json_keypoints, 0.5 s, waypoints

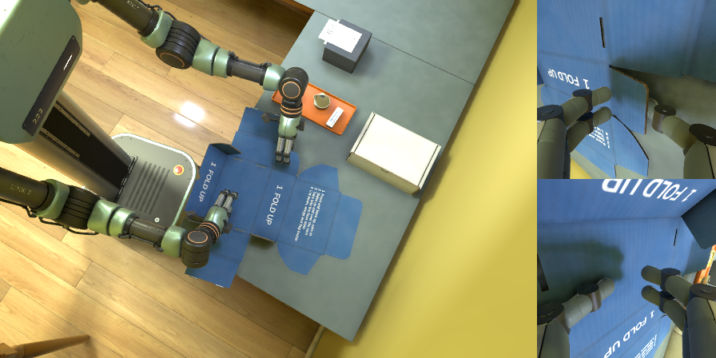R 514 -50 29, 3 68 -73, -8 73 68, 27, tips 0 -21 144, 12 23 147, -12 23 147. L 621 144 31, 14 -54 -83, 5 84 -54, 30, tips 0 24 146, 12 -23 147, -12 -23 146. Base. Camera 713 -255 1198, -10 26 -96, 94 34 -1
{"right": {"points": [509.6, -131.6, 116.9, 515.3, -66.7, 13.5, 511.8, -32.5, 45.5], "thumb": [0.0, -21.0, 144.0], "index": [11.5, 23.1, 146.6], "middle": [-11.5, 23.1, 146.6]}, "left": {"points": [605.0, 209.2, 130.4, 622.6, 164.8, 17.5, 619.9, 123.0, 44.5], "thumb": [0.0, 24.0, 145.5], "index": [11.5, -23.1, 146.6], "middle": [-11.5, -22.9, 146.2]}, "base": [0.0, 0.0, 0.000]}

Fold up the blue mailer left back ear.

{"right": {"points": [508.4, -132.1, 105.2, 514.3, -78.0, -8.5, 508.9, -22.1, 43.8], "thumb": [0.0, -50.5, 148.5], "index": [11.5, 22.8, 146.8], "middle": [-11.5, 22.8, 146.8]}, "left": {"points": [609.3, 181.0, 160.4, 626.0, 126.3, 52.0, 622.8, 87.0, 82.9], "thumb": [0.0, 23.8, 145.4], "index": [11.5, -23.2, 146.3], "middle": [-11.5, -23.2, 146.3]}}
